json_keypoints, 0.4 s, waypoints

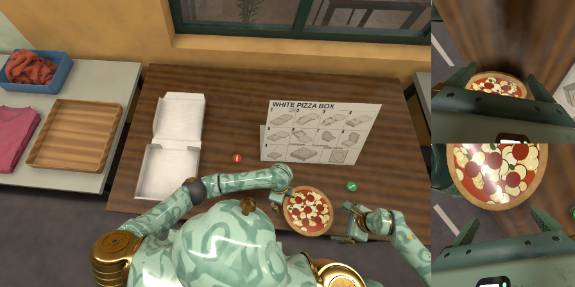R 255 -428 70, 7 25 -96, 95 -32 -1, 110. L 332 -210 68, -8 -24 -97, 95 -31 0, 110. Base. Camera 108 0 997, 42 7 -90, 11 -99 -3
{"right": {"points": [246.1, -458.4, 185.6, 193.3, -407.0, 70.7, 316.4, -448.7, 69.0]}, "left": {"points": [341.7, -180.8, 184.1, 394.0, -229.6, 67.9, 270.3, -189.6, 68.2]}, "base": [0.0, 0.0, 0.000]}

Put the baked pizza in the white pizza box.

{"right": {"points": [261.3, -460.9, 164.4, 204.5, -415.5, 49.0, 331.0, -445.4, 48.1]}, "left": {"points": [328.9, -185.1, 163.9, 385.7, -228.6, 47.7, 258.8, -200.5, 47.9]}, "base": [0.0, 0.1, 0.000]}
